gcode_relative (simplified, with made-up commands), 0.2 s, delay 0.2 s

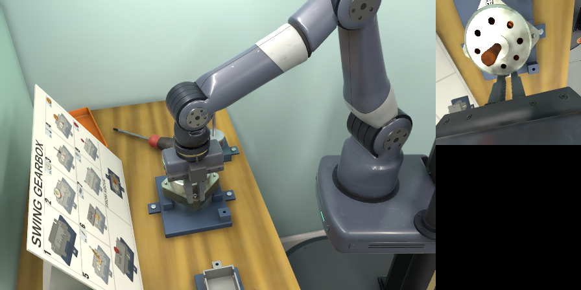R 475 184 84, 0 -1 -100, -96 -29 1, 14. Base. Camera 417 885 791, 1 -77 -63, -100 0 -1

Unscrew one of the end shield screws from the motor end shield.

G91 G1 X0.0 Y0.1 Z-0.1 A0.0 B-0.1 C-0.7 S6.5
